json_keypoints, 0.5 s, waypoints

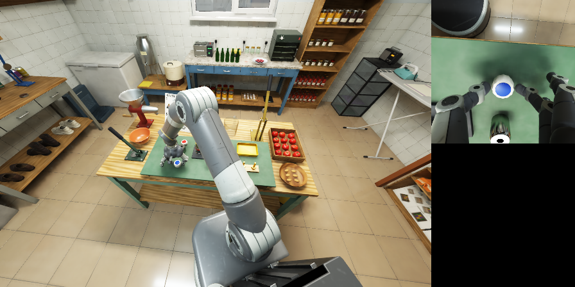R 606 199 84, 2 3 -100, 41 91 4, 51, tips 0 -38 176, 30 96 176, 0 36 178, -30 96 176. Base. Head -19 49. Camera 14 131 896, 62 -21 -75, -33 -94 0
{"arm": {"points": [603.6, 194.8, 204.4, 591.2, 166.4, 83.2, 620.3, 230.9, 85.8], "thumb": [0.0, -38.3, 175.7], "index": [30.3, 96.3, 175.5], "middle": [0.0, 35.8, 178.1], "ring": [-30.3, 96.3, 175.5]}, "base": [0.0, 0.0, 0.000], "head": [-0.334, 0.855]}

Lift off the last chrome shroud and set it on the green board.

{"arm": {"points": [602.7, 158.6, 255.6, 586.2, 122.4, 134.1, 623.3, 202.3, 137.3], "thumb": [0.0, -46.9, 175.7], "index": [30.3, 122.6, 158.1], "middle": [0.0, 44.7, 178.0], "ring": [-30.3, 122.6, 158.1]}, "base": [0.1, 0.0, 0.000], "head": [-0.332, 0.857]}
